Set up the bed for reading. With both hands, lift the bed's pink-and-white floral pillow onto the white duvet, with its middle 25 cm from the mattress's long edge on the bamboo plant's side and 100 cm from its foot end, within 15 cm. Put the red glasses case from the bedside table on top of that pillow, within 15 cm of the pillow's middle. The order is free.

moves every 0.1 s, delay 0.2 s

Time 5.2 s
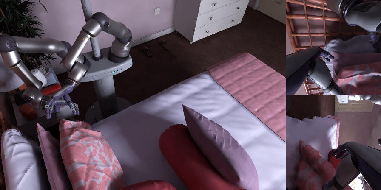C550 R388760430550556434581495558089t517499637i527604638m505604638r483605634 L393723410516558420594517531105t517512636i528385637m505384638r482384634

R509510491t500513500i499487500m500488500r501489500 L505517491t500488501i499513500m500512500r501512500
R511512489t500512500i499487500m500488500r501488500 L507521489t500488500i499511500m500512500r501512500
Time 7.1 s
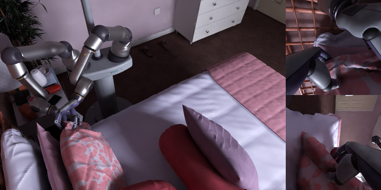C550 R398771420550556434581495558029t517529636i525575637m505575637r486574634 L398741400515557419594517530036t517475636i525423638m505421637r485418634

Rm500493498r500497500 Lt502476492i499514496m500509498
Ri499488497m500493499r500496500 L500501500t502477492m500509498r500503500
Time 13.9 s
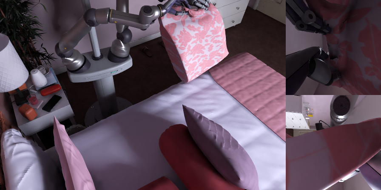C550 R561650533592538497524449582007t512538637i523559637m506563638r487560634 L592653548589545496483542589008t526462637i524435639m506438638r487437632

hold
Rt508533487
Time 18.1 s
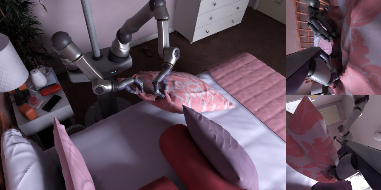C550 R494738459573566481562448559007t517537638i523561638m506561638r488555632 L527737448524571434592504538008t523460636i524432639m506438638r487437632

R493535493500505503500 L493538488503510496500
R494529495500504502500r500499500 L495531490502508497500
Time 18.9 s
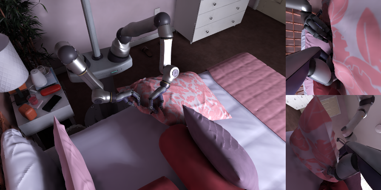C550 R490760455568569476569449551007t519537638i523562638m506560638r488554633 L521759439517574435598495520008t524460636i524432640m505438638r487437632

R500499500500500500500 L500498501500500500500
hold
hold
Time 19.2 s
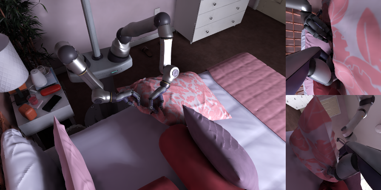C550 R490760455568569476569450551007t519537638i523562638m506560638r488554632 L521759439517574435598495520008t524460636i524432640m506438638r487437632

Rr500499500
R500501500 L502502501
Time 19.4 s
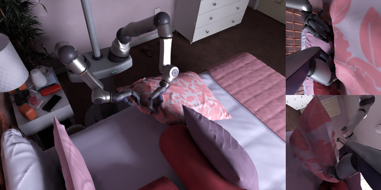C550 R490760455569569476569449552007t519537638i523562638m506560638r488554632 L520758439517574435598495520008t524460636i524432640m506438638r487437632

Rt500525490i499489496m500497498r500505501 Lt496479491i499517493m500505497r500497501
Rt498499499i501510501m500516501r498517503 Lt494500498i500500498m500491500r499488502
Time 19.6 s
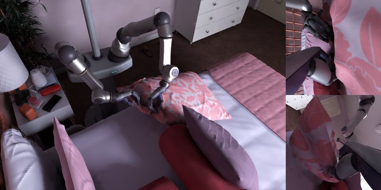C550 R490760455569569476569449552007t519537638i523562638m505560638r488554632 L520758439517574435598495520008t524460636i524432640m505438638r487437632

Rt498473500i502524501m500530501r497536502 Lt493520501i501486499m500478500r499483502
Rt498467500i503528500m500532500r497537500 Lt493524500i501485498m500483499r498480501
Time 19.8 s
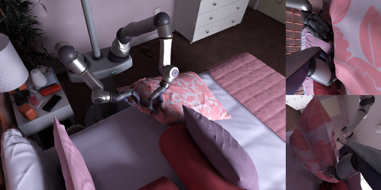C550 R490760455569569476569449552008t519537638i523562638m505561638r488555633 L520759439517574435598495520009t524460636i524432640m506437638r487437632

Rt499468498i502525499m500522499 Lt495524500i501486498m500484499r499486500
Rt500488499 Lt498511500i501493498m500492500r499492499
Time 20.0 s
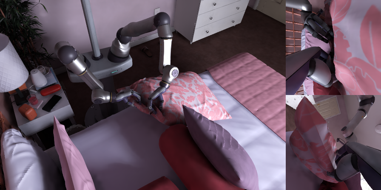C550 R490760455568569476569449552026t517531638i524572639m505576639r486572635 L520759439517574435598495520023t521465636i525423639m505427638r486426634

Rt500499499 Lt500503500i500498499m500496500
Ri500501500r500501500 L501501500i500502500
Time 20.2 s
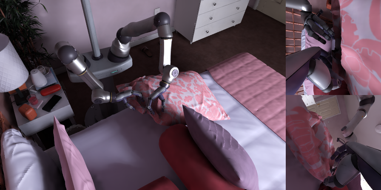C550 R490760455568569476569449551070t517507638i526592639m506595638r484594634 L520759439517574435598495520052t517482637i526412638m506416638r485415634

hold
Lt500499500
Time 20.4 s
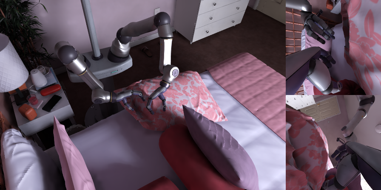C550 R490760455568569476569449551077t517504637i527597638m505597638r484597634 L521759439517574435598495520059t516486637i526409637m505412638r485412634

hold
L500500500
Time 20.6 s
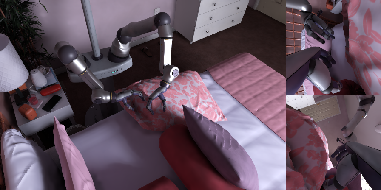C550 R490760455568569476569450551075t517506637i527597638m505597638r484597634 L521759439517574435598495520057t517486637i526411637m505412638r485412633

R492491498499503502500 L501490501499500500500
R480479496498507504500 L502476501497499499500
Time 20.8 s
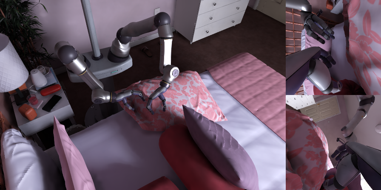C550 R490760455568569476569450551075t517506637i527597638m505598638r484597634 L521759439517574435598495520056t517485637i526412637m506412638r485412633

R470470494498513506500 L502464503496498499500
R463466492499518509500 L503459504496498499500
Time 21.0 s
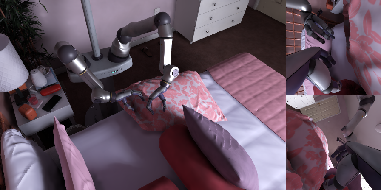C550 R489759454567570474571451550075t517506637i527597638m506598638r484597634 L521758439517574435598495520056t517485637i526412637m506412638r485412633

R457467493502521511500 L508460508496496499500
R453471494505522512500 L512465512496495499500
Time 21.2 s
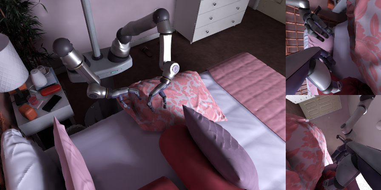C550 R482752453562572467577454544075t517506637i527597638m506598638r484597634 L522750440519572433598495522056t517485637i526412637m506412638r485412633

R449475495508524510500 L516470516496494500500
R447478496510525507500 L519474517497493500500
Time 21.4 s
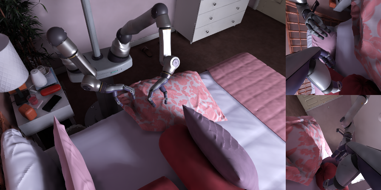C550 R472745451550576460586460532075t517506637i527597638m505598638r484597634 L523741441521569431597495524056t517485637i526412637m505412638r485412633

R447482496511524505500 L520476518498493500500
R448484496512524502500 L520478519498493500500
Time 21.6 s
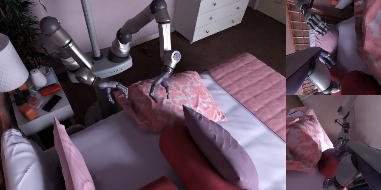C550 R461740449537582456593465514075t517506637i527597638m506598638r484597634 L527734444524567430596496529056t517485637i526412637m505412638r485412633

R450486496512524500500 L520481519498492501500
R451487497512524498500 L519483518498492501500
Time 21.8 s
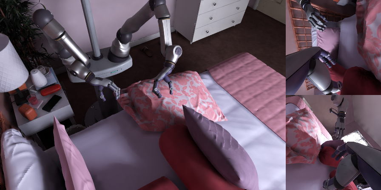C550 R449736449527587458595468494075t517506637i527597638m505598638r484597634 L531728448528566430594496534056t517485637i526412637m506412638r485412633

R455490497513524496500 L519484517498492501500
R457492497513524495500 L518485517498492501500
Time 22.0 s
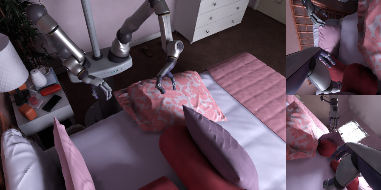C550 R437733448520590461591469474075t517506637i527597638m505598638r484597634 L536724453532565431592497539056t517485637i526412637m505412638r485412633

R459495497512524494500 L518486517498492501500
R460497497511523493500 L518487517498492501500
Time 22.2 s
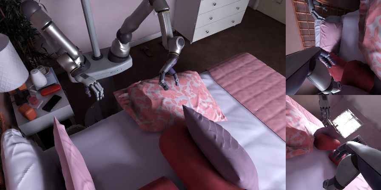C550 R427731448517593467584469456075t517506637i527597638m505598638r484597634 L540720456535564432589499545056t517485637i526412637m505412638r485412633

R462499498511523493500 L518489517499491501500
R463501499511524493500 L518489517499491502500
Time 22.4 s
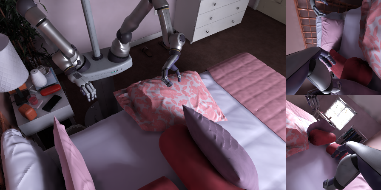C550 R418729448516595473573470439075t517506637i527597638m506598638r484597634 L544717460539563433586500550056t517485637i526412637m506412638r485412633

R465503499511524492500 L519490516498491502500
R465505500511524492500 L519491517498491502500
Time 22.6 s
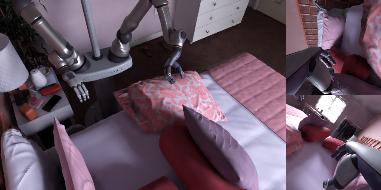C550 R410729448518596478560472425075t517506637i527597638m506598638r484597634 L548715464542563435583502556056t517485637i526412637m505412638r485412633

R465507501510524493500 L519491518499491502500
R466508501509524494500 L520492518499491502500
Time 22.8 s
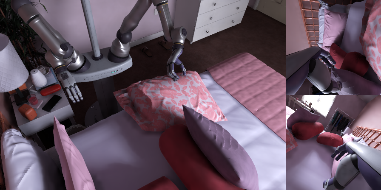C550 R403729448520596482544475414075t517506637i527597638m506598638r484597634 L553712468545563437579504561056t517485637i526412637m506412638r485412633

R467509501509525494500 L520491517498491502500
R468510502509525494500 L520492517498490502500
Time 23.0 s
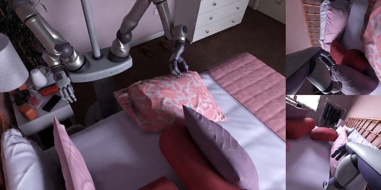C550 R395731448523596486526480406075t517506637i527597638m505598638r484597634 L557711472548563439575506566056t517485637i526412637m505412638r485412633

R468511503509525494500 L520492518498490502500
R469511504508525495500 L519493518498490502500
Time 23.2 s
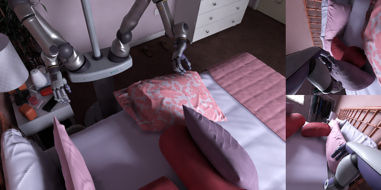C550 R389732449526596488508485401075t517506637i527597638m505598638r484597634 L561709476551563442570508571056t517485637i526412637m506412638r485412633

R469512506508525496500 L519493518498491501500
R470513507508526496500 L520493518499491501500
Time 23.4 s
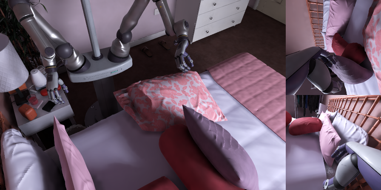C550 R382734450528595489488492401075t517506637i527597638m505598638r484597634 L566707480554563445564511576056t517485637i526412637m506412638r485412633

R471513509508526497500 L520494518498490502500
R473515511509525498500 L520494518498491502500
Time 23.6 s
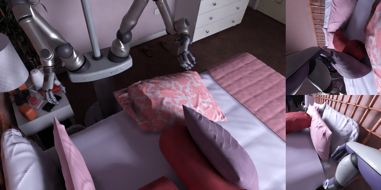C550 R375737451530595489470499405075t517506637i527597638m506598638r484597634 L570705484557563448559513580056t517485637i526412637m506412638r485412633

R474516513510525498500 L520494518498491501500
R476518515510525499500 L520495517498491501500
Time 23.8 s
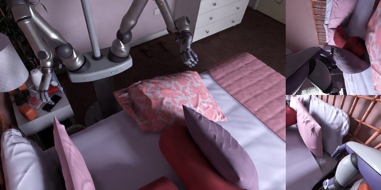C550 R369740453531595489452505413075t517506637i527597638m505598638r484597634 L575704488560563451553515584056t517485637i526412637m506412638r485412633

R477519518510524500500 L519495518498491501500
R478520520511524500500 L520496518498491501500
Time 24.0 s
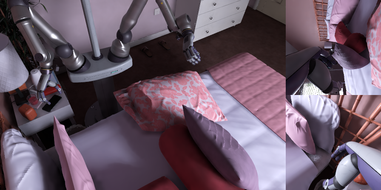C550 R363743456530595490436513424075t517506637i527597638m506598638r484597634 L579703492562563454547517587056t517485637i526412637m505412638r485412633

R479522522512524500500 L519496518498492501500
R481523524512524501500 L519497517499492501500
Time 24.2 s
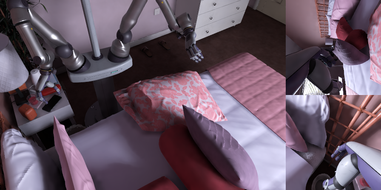C550 R358747460529595491423518438075t517506637i527597638m506598638r484597634 L584702496565563457541519589056t517485637i526412637m506412638r485412633

R481523526512524502500 L519497517499493500500
R481524528513524503500 L519497516498493500500
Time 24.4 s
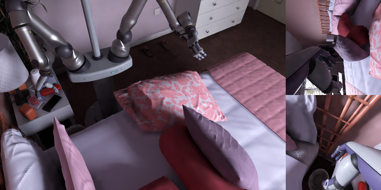C550 R354752465528596494414523455075t517506637i527597638m505598638r484597634 L588701500567563460535521591056t517485637i526412637m506412638r485412633

R482525530513523504500 L518497516498493500500
R482525531512523505500 L517497516499493499500
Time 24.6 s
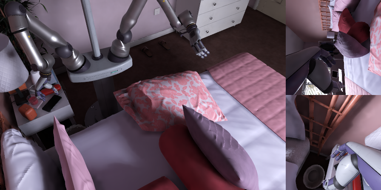C550 R349757470527596498407525474075t517506637i527597638m506598638r484597634 L592700504569563463530521593056t517485637i526412637m506412638r485412633

R481525533512524505500 L517498515499494499500
R480525534511524506500 L514498512499495499500
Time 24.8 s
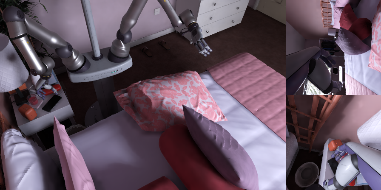C550 R345762477524597503403524493075t517506637i527597638m505598638r484597634 L596700507570562466526523594056t517485637i526412637m505412638r485412633

R481524534510523507500 L511499510499496500500
R480525535509524508500 L508499507499497500500
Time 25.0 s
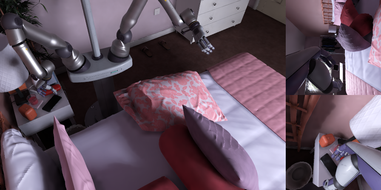C550 R341768485522597507403521513075t517506637i527597638m506598638r484597634 L600699511572562468521524595056t517485637i526412637m505412638r485412633

R479525536508524509500 L505499504499498499500
R478525537507524511500 L502499502
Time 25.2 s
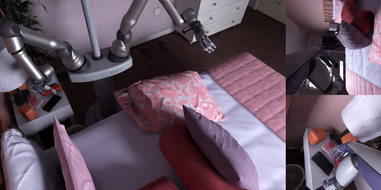C550 R337773492519598511406514531075t517506637i527597638m505598638r484597634 L603699513573561470518524595056t517485637i526412637m505412638r485412633

R479524536504523512500 L501500501499499499500
R479524537503522514500
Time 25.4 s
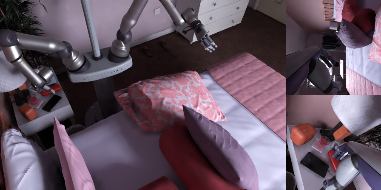C550 R332778500514598514413506549075t517506637i527597638m505598638r484597634 L604699514574561471517525595056t517485637i526412637m506412638r485412633

R483520532501518514500
R485517527499514513500 L499500500500500499500
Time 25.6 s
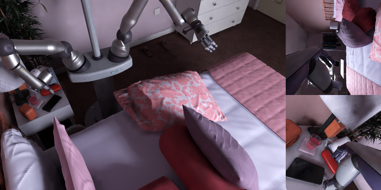C550 R327784508508599515423497564075t517506637i527597638m505598638r484597634 L604699514574560471517526595056t517485637i526412637m505412638r485412633

R488513522497511511500
R491511517497508510500
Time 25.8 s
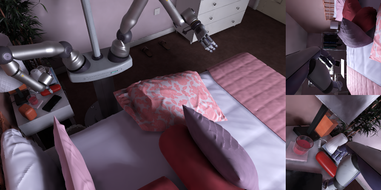C550 R323788516500599515434489574075t517506637i527597638m506598638r484597634 L604699514575560471517526595056t517485637i526412637m506412638r485412633

R493508513497506509500
R494506511497505507500
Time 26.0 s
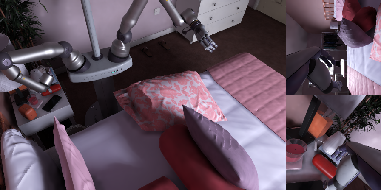C550 R320791520494599513442485580075t517506637i527597638m505598638r484597634 L604699514575559471517526595056t517485637i526412637m506412638r485412633

R497504508498503504500 L500500500500500499500
hold
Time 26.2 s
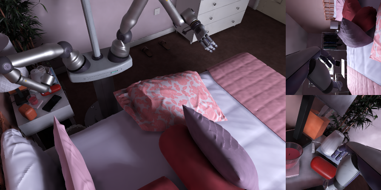C550 R318793523487599512446483583075t517506637i527597638m506598638r484597634 L604699514575559471517526595056t517485637i526412637m506412638r485412633

hold
R498504505499501498500
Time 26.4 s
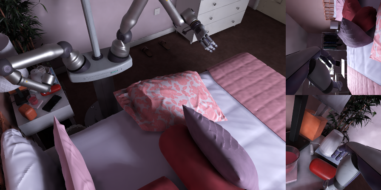C550 R317794525485598510449483584075t517506637i527597638m505598638r484597634 L604699514575559471517526595056t517485637i526412637m505412638r485412633

R496509510499501495500
R495511513499501494500
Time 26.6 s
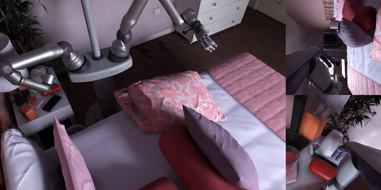C550 R317794525484598510449483584075t517506637i527597638m505598638r484597634 L604699514576559471517526595056t517485637i526412637m506412638r485412633

R495511511499500495500
R497511507499500497500
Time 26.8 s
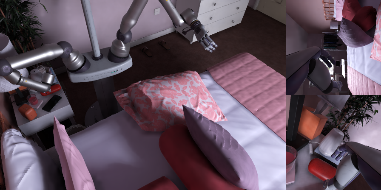C550 R316796527488599509450486585075t517506637i527597638m506598638r484597634 L604699514576559471517526595056t517485637i526412637m505412638r485412633

R499510503499500498500
R500510500498500499500
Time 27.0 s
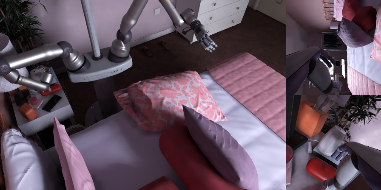C550 R315798530492599508449489585075t517506637i527597638m505598638r484597634 L604699514576559471517526595056t517485637i526412637m505412638r485412633

R500511500
R500512500499500499500
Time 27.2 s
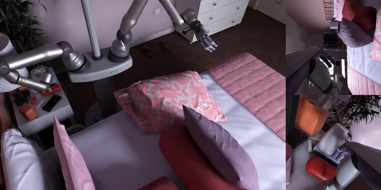C550 R315801531494599508449490585075t517506637i527597638m505598638r484597634 L604699514576559471517526595056t517485637i526412637m505412638r485412633

R500512500498500499500
R500512500
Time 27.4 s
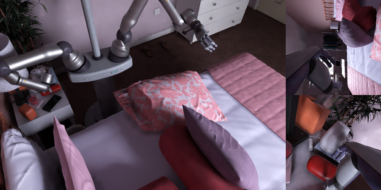C550 R315803531494600506449491586075t517506637i527597638m505598638r484597634 L604699514576559471517526595056t517485637i526412637m506412638r485412633

R500510500499500499500
R500507500
